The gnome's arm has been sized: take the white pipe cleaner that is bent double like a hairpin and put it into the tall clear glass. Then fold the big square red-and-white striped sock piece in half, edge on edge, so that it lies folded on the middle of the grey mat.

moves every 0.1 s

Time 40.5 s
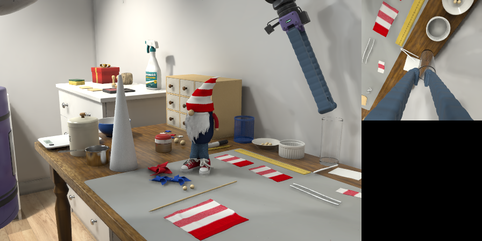C511 R618551541536591477554500584015e483426527

R485491490514508502500
R481489486520512503500
R478490483524515504500
R478493482527518504500
R480497482527519504500
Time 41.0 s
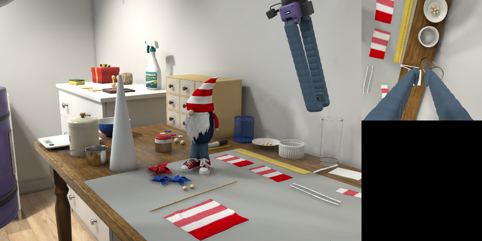C511 R608548533531595505574473561015e479407508

R483501482527520504500
R487505485525520503500
R490507486523520503503
R492507488521520503500
R495509491520519503500
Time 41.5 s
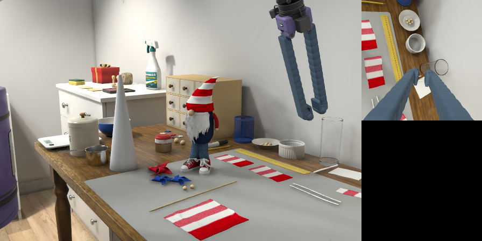C511 R602552526535588533590459515018e476398487

R496510493518518503500
R497511492517518503500
R498512493517518503500
R499514493516519503500
R501516492516519503500
